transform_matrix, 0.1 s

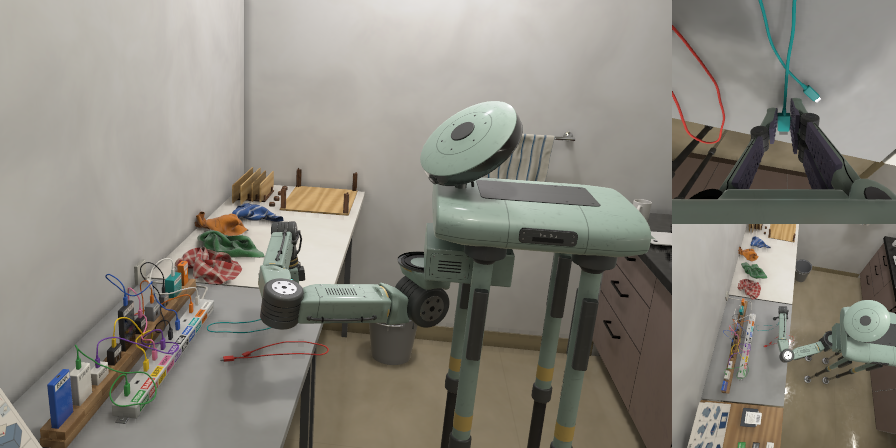R 592 -207 871, -10 -3 -99, 28 -96 0, 16. Base. Camera 281 1556 1734, 10 -94 -31, -99 -12 4
matrix: 0.955 0.277 -0.103 0.592 0.275 -0.961 -0.034 -0.207 -0.109 0.004 -0.994 0.871; gripper: 0.016
base: 0.000 0.000 0.000

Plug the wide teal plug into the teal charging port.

matrix: 0.978 0.209 0.001 0.590 0.209 -0.978 0.014 -0.206 0.003 -0.013 -1.000 0.922; gripper: 0.000
